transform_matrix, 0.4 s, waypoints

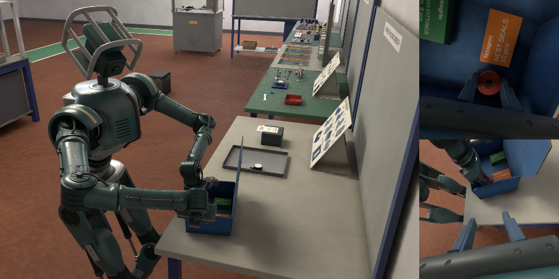R 466 -230 176, -20 63 -75, 98 19 -10, 50. L 406 -22 24, 17 3 -98, 20 -98 1, 40. Base. Camera 777 -1149 903, -26 87 -42, 96 29 1
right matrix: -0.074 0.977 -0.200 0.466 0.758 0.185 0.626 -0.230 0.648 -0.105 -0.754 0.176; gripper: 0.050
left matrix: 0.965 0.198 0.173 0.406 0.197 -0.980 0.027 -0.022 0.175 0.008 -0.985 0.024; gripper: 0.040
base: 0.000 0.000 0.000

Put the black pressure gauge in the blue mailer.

left matrix: 0.965 0.198 0.174 0.406 0.196 -0.980 0.026 -0.022 0.176 0.009 -0.984 0.021; gripper: 0.056
